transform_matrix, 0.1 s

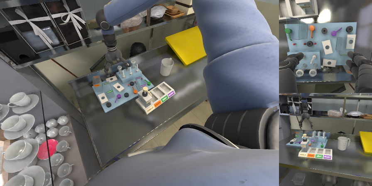R 784 -127 235, 0 0 -100, -8 100 0, 137, tips 0 -81 177, 15 79 179, -15 79 179. Head -24 53. Camera 126 -34 804, 54 -24 -80, -40 -92 0
matrix: -0.997 -0.082 -0.003 0.784 -0.082 0.997 0.002 -0.127 0.003 0.003 -1.000 0.235; gripper: 0.137; thumb: 0.000 -0.081 0.177; index: 0.015 0.079 0.179; middle: -0.015 0.079 0.179
head: -0.411 0.929

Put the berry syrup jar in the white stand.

matrix: -0.968 -0.250 0.004 0.774 -0.250 0.968 0.000 -0.148 -0.004 -0.001 -1.000 0.234; gripper: 0.131; thumb: 0.000 -0.074 0.179; index: 0.015 0.074 0.180; middle: -0.015 0.074 0.180
head: -0.410 0.928
